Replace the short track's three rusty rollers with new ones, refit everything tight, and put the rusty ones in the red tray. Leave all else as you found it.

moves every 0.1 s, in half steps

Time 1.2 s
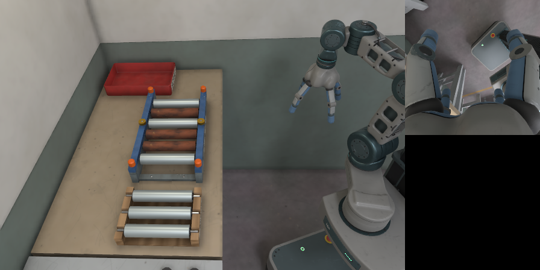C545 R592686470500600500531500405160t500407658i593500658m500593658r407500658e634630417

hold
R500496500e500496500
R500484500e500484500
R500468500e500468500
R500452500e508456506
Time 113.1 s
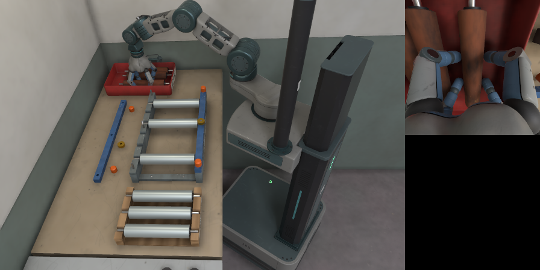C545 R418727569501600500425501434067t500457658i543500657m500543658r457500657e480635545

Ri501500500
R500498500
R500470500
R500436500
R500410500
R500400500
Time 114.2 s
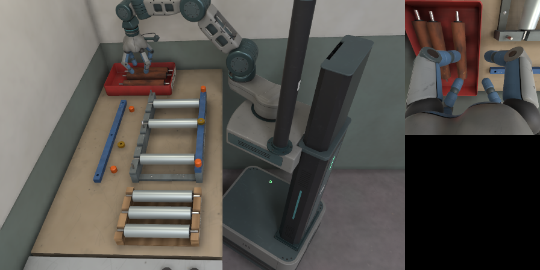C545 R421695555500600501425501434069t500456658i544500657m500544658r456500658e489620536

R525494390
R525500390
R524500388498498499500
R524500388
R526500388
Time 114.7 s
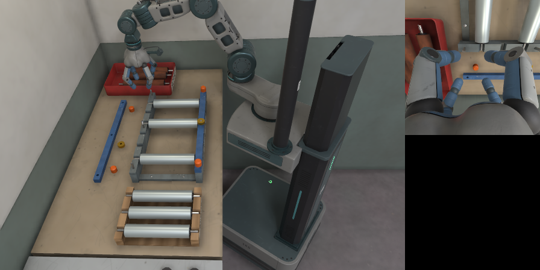C545 R428694526500600501426500433069t500456658i544500657m500544658r456500658e497612524

R526500388
R526500388
R524500388
R524500388
R526500388
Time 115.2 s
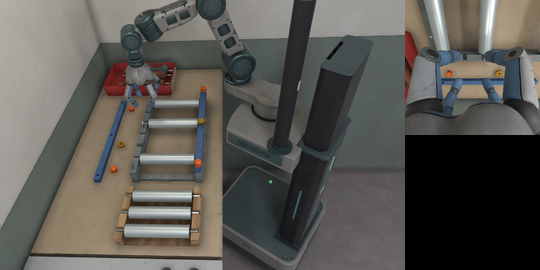C545 R434695496500600500426501433069t500456658i544500657m500544658r456500658e501608513

R526498388e504500464
R525500390e499502464
R525500390
R524500388
R524500388
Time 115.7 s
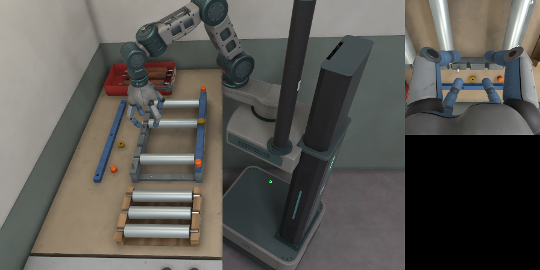C545 R441694466500600500426501433069t500456658i544500657m500544658r456500658e501608502

R525500390
R525500390
R526500388
R524500388
R524500388
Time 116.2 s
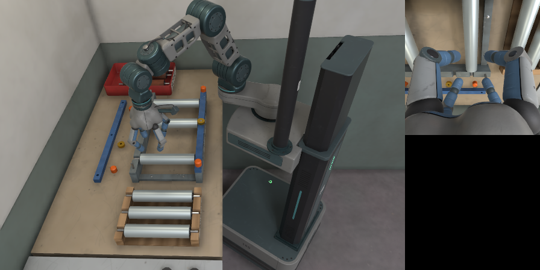C545 R447694437501600500426501433069t500456658i544500657m500544658r456500658e498610486

R526500388
R526500388
R525502390
R521514399
R520530412499498502500
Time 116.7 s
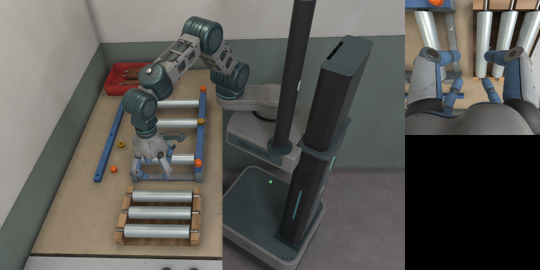C545 R453696408501600500426501433069t500456658i544500657m500544658r456500658e495614467

R514552442
R509568471
R502568492
R500560500
R501538503
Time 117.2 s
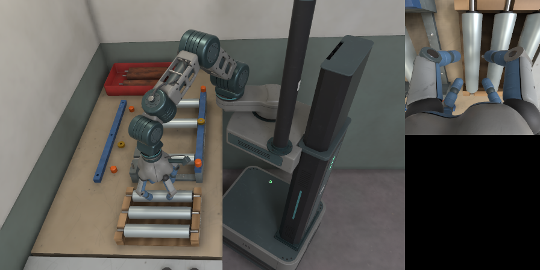C545 R455712402500600500426500433069t500456658i544500657m500544658r456500658e492620458

hold
hold
hold
hold
R500514500
R500530500
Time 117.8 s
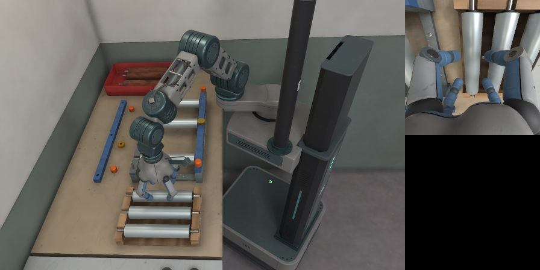C545 R455714402500600500426500433069t500456658i544500657m500544658r456500658e492620458

R500536500
R500532500500502500500
R502530501
R500526500
R502516501
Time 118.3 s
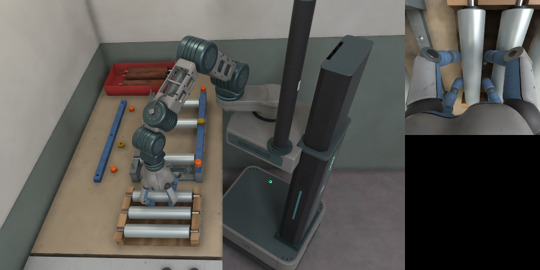C545 R455723402500600500426500433069t500456658i544500657m500544658r456500658e490623455

hold
R500500500
Rt500506500i496500500m500494500r505500500
hold
Rt500506500i496500500m500494500r505500500
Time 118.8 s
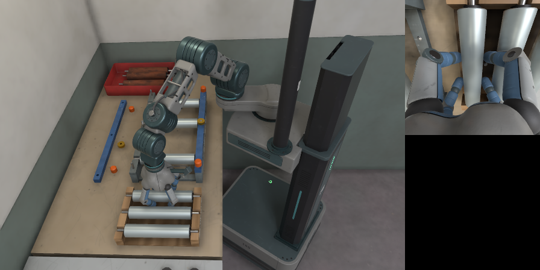C545 R455723402500600500426500433060t500460658i541500657m500540658r460500658e490624455

Rt500500499i496500501m500498500r506500500
Ri496500500m500500499r501500499
Rt500502499i499500500m500498499r502500499
Rt500512497i486500495m500483495r515500495
Rt500521493i473500489m500469488r530500488
Rt500526489i463500482m500461481r538500481
Rt500525490r537500482
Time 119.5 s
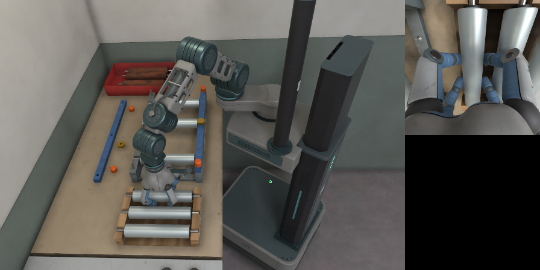C545 R455724402500600500426500433054t500464656i537500657m500537657r464500657e490624455

Ri465500483
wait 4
R500496500
hold
R500496500
hold
hold
R500480500
R500462500
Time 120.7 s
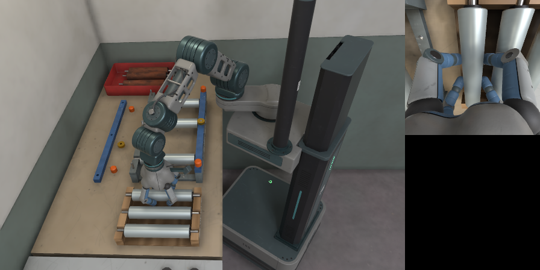C545 R455721402500600500426500433054t500464656i537500657m500537657r464500657e490623455

R502440501
R502424501
R498412504
R497412512
R497426539501500503500
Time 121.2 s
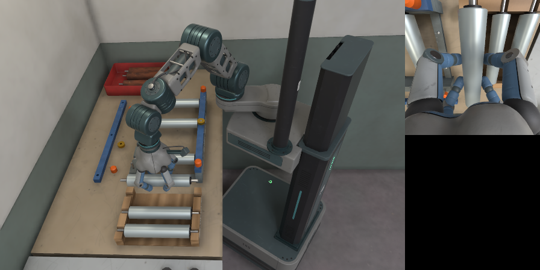C545 R455701404500600500426500433054t500464656i537500657m500537657r464500657e494617460

R494444568500500504500
R491468593501500507500
R489488608501500507500
R490498610500500509500
R489498612500500509500
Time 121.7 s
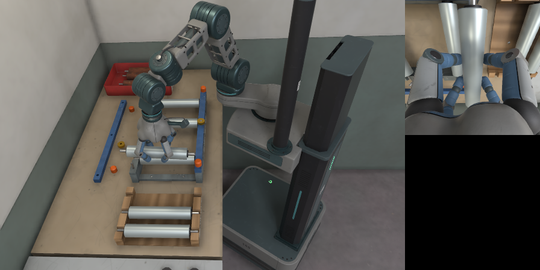C545 R452696430492600500426494433054t500464656i537500657m500537657r464500657e501609480

R491496613503500508500
R490500610503500508500
R491510598501500507500
R493524581501500507500
R497542549
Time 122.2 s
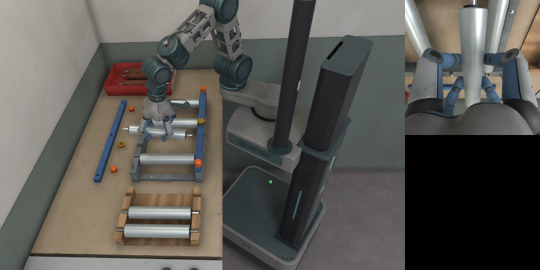C545 R450699455485599501427490433054t500464656i537500657m500537657r464500657e508605497

R499556522
R502558505
R504550502e483514490
R506538501
R509528500
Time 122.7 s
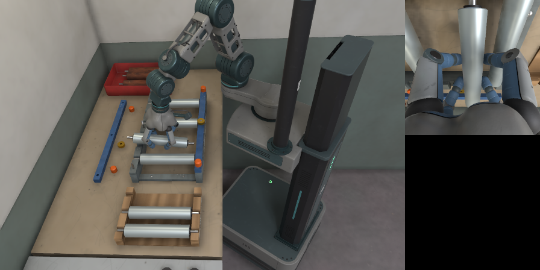C545 R450713457485599501427490433054t500464656i537500657m500537657r464500657e505608496

R507516499t500523491i465500482
hold
hold
hold
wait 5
R503500499
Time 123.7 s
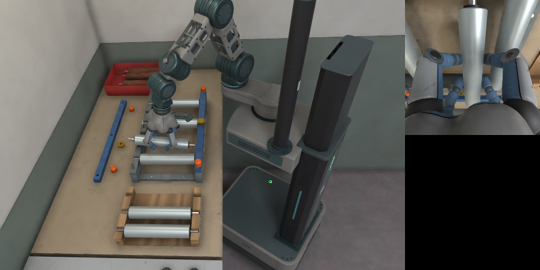C545 R451714457485599501427490433054t500464656i537500656m500537657r464500657e504608495

R507500499
R512500499
R513500500
R513500500
R512500499
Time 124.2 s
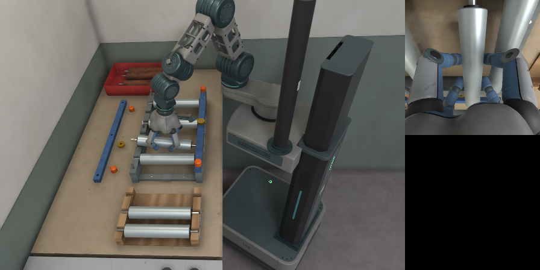C545 R454715456485599501427490433054t500464656i537500656m500537657r464500657e505608495

R512500499
R512498499
R511498501
R511498501
R512498499
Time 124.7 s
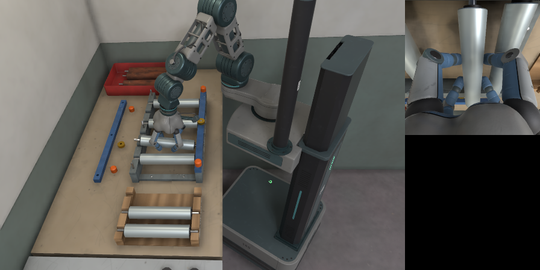C545 R457715456485599501427490433054t500464656i537500656m500537657r464500657e507607496

R513498500
R513498500
R512498499
R512498499
R500498500
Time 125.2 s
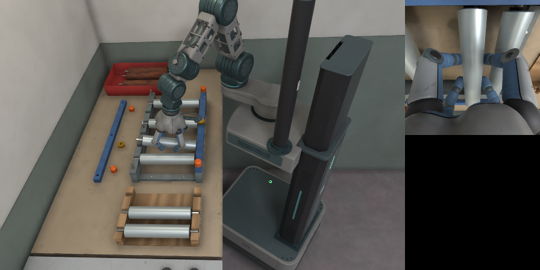C545 R458715456485599501427489433054t500464656i537500656m500537657r464500657e508607496

hold
hold
hold
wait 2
R500504500499500493500
R497510501499500488500
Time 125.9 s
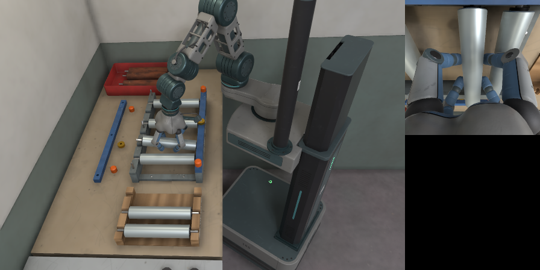C545 R458716456487599501427491433054t500464656i537500656m500537657r464500657e507607496

R496514500498500486500
R497514501500502487500
R497514501500502487500
R498514499499500488500
hold
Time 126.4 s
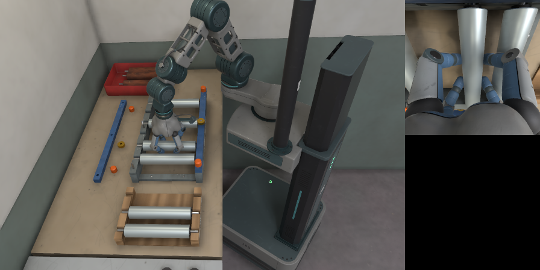C545 R458720456499600500426500433054t500464656i537500656m500537657r464500657e501610493

Rt500522492
hold
R500500500
hold
R500502500500500500500t500511497i481500493m500480493r519500493
Rt500499500i500500501m500501500r499500500
Rt500498500i502500500m500502500r498500500
Rt500496500i504500500m500504500r496500500
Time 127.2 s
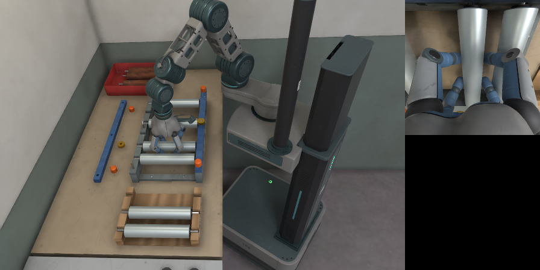C545 R458720456500600500426500433059t500461657i539500657m500539657r461500657e500610493

Rt500496500m500503500r496500500
Ri503500500
Ri501500500m500502500
Rt500501500
R500494500t500501500
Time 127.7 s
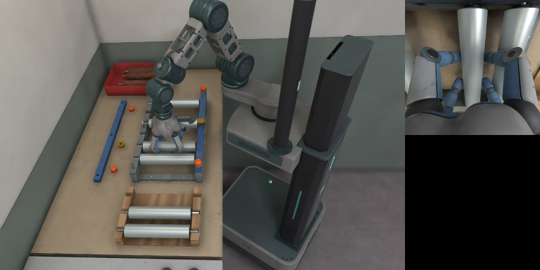C545 R458720456500600500426500433064t500458657i541500657m500541657r458500657e500610493

R500464500
R500432500t500499500i501500500m500502500r499500500
R501410498t500498500i502500500
R500404491r498500500
R498416462i502500500m500501500
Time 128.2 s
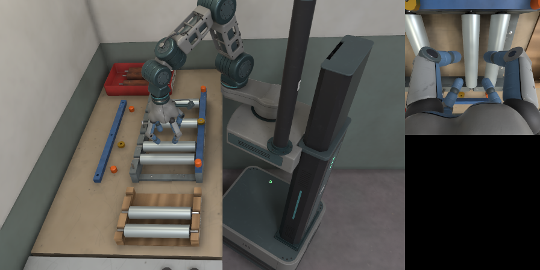C545 R458700454499600499426499433068t500457657i543500657m500544657r456500657e507606498

R496436429t500499501i502500501
R495466403
R496488387
R496500383
R496502383
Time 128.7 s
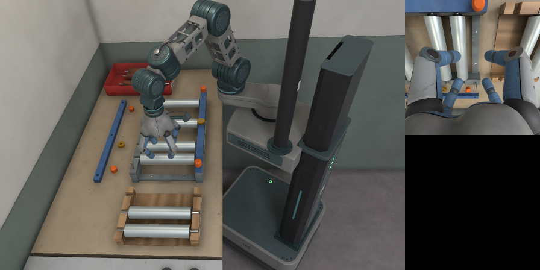C545 R456694428500600500426500433069t500456658i545500658m500544657r456500657e501608483

R495502385
R495500385
R495500385
R497502386
R497516395
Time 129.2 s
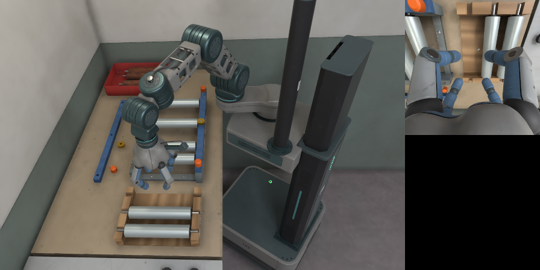C545 R455695397500600500426501433069t500456658i545500658m500544657r456500657e494616459

R496534410
R496554443
R498568472
R499568493
R500560500
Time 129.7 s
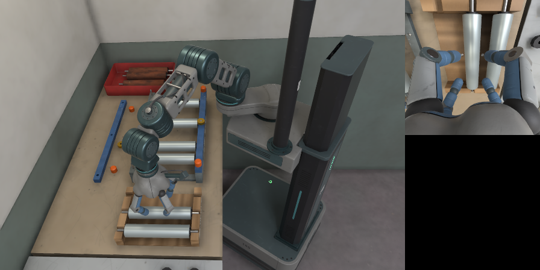C545 R454710386500600500426500433069t500456658i545500658m500544657r456500657e491625445

R502536501
hold
hold
hold
hold
R500516500
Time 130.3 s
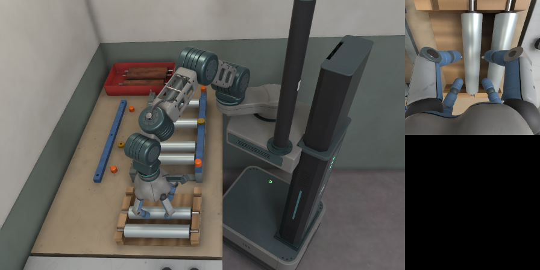C545 R454713386500600500426500433069t500456658i545500658m500544657r456500657e491626445

R502530501
R502536501
R499532502
R501530503
R500526500
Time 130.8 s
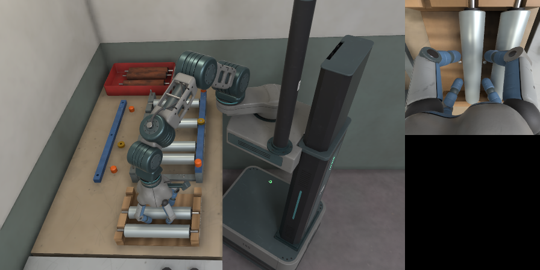C545 R455721386500600500426500433069t500456658i545500658m500544657r456500657e489629443

R500516500
hold
hold
Rt500505500i495500500m500496501r504500501
hold
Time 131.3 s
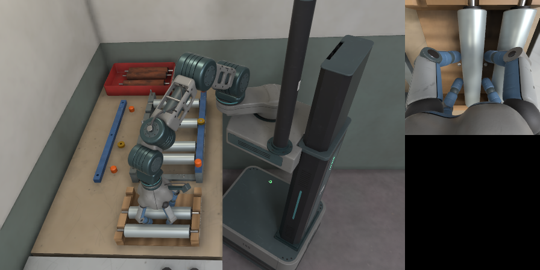C545 R454723386500600500426500433065t500458658i543500658m500542658r457500658e489629443

Rt500505500i495500500m500495500r504500500
Rt500501500i495500500m500494500r506500500
Ri495500500m500494500r506500500
Rt500502499i498500499m500498499r502500499
Rt500512497i485500495m500485495r515500495
Rt500521492i471500488m500471487r529500488
Rt500526489i462500482m500462481r538500482
Rr536500482
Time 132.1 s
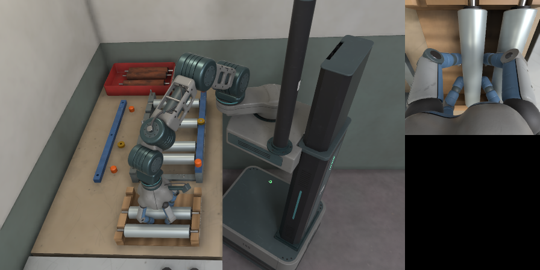C545 R454723386500600500426500433054t500463656i537500657m500537657r463500657e489630443

hold
hold
R502482501r535500483
R502464501e504494511
R500442500
R500426500
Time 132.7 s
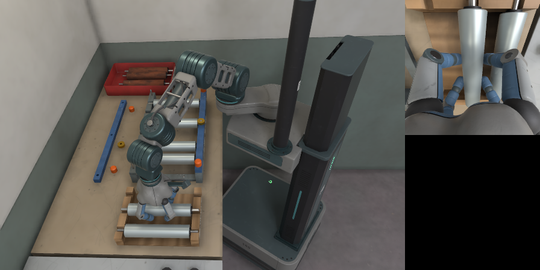C545 R455717386500600500426500433054t500463656i537500657m500537657r463500657e490628445

R499414502
R500412509
R497422534502500501500
R498440561501500503500
R496466589500500504500
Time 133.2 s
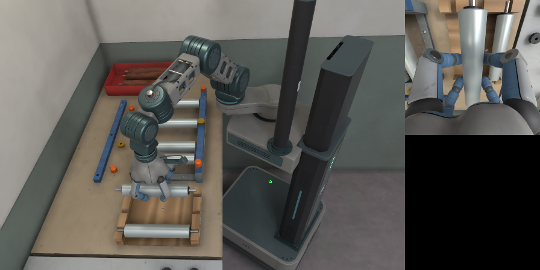C545 R454697393499600500426499433054t500464656i537500657m500537657r463500657e493620453

R495486604500500504500
R496498611502500505500
R496498611502500505500
R497496609502500505500
R495498608500500504500
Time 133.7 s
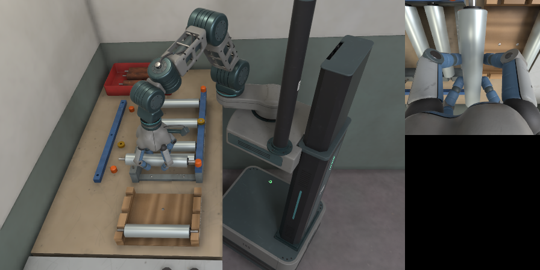C545 R453696421493600500426495433054t500464656i537500657m500537657r463500657e500610476

R495498608500500504500
R494498610502500505500
R494496610
R495496608501500503500
R495498608500502504500
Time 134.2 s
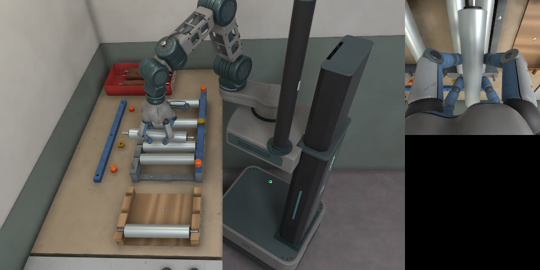C545 R451696450489599500426492433054t500464656i537500657m500537657r463500657e508606496

R496500607502502505500
R498512594502500505500
R498528574
R499544544
R500556520
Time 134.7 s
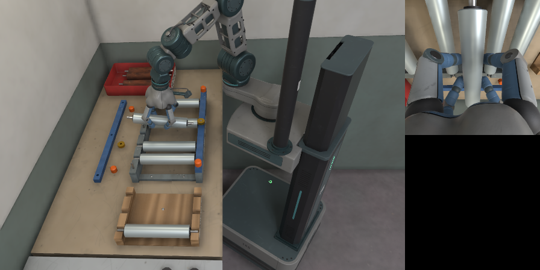C545 R451701472486599501427490433054t500464656i537500657m500537657r463500657e513604507

R503556504
R504548500
R506536501
R509526500499500502500
R506514501
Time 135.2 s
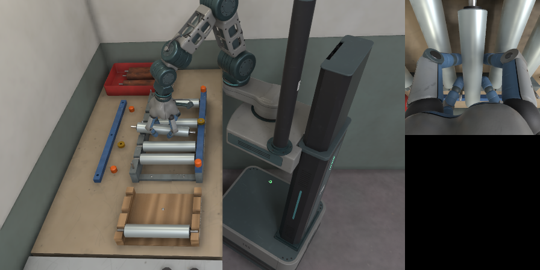C545 R452714472486599501427490433054t500464656i537500657m500537657r463500657e509606504

hold
R500498500t500523491i463500481m501463482
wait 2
R503498499
R507500499
R511500501
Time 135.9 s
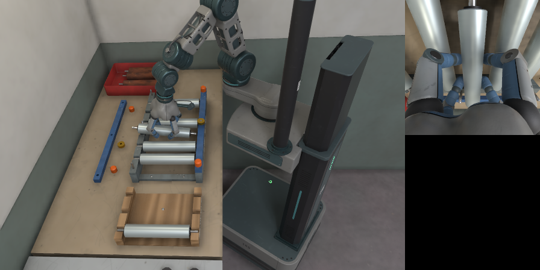C545 R452715472485599501427489433054t500463656i537500657m500537657r463500657e509606504

R513498502
R512498499
R512500499
R512500499
R513498500
